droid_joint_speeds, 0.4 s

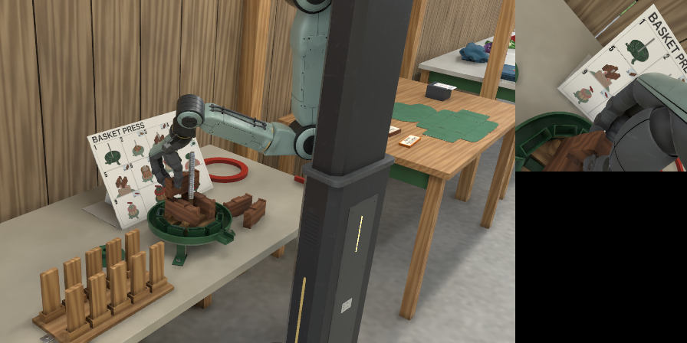R joints -60 -12 123 -30 -99 40, 317 225 194, -11 -23 -97, 98 11 -14, 21, tips 20 35 148, 30 75 150, 8 74 150, -13 52 67. Torso joints 823. Base. Camera -870 1188 930, 61 -68 -41, -72 -69 8

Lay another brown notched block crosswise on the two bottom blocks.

[-0.04, 0.03, -0.08, -0.05, 0.00, 0.00, 0.95, 0.000, 0.000, 0.000, 0.000, 0.000, 0.000, 0.000, 0.000, 0.000, 0.000, 0.000, 0.000, 0.000, 0.000, 0.000, 0.000]
